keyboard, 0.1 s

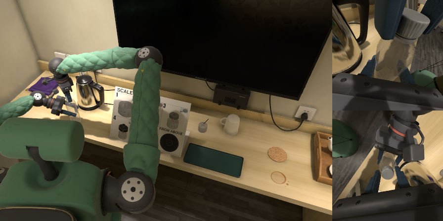R -533 1005 1111, 0 100 0, -55 0 84, 39. L -519 1109 1113, 88 47 2, 2 0 -100, 53. Base. Camera 1205, 0 70 71, 100 0 0

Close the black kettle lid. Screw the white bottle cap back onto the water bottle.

R> d1 q11 L> x5
